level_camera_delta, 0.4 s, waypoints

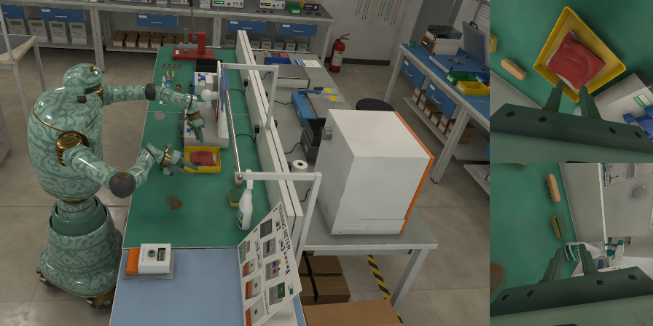R -126 1127 1477, 89 45 11, 45 -89 3, 30. L -126 1169 1815, 28 96 -10, -51 24 83, 31. Base. Camera 2107, 6 58 81, 100 -9 0

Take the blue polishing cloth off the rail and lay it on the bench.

R508487519501500493500 L502476496477457471500 B500500500
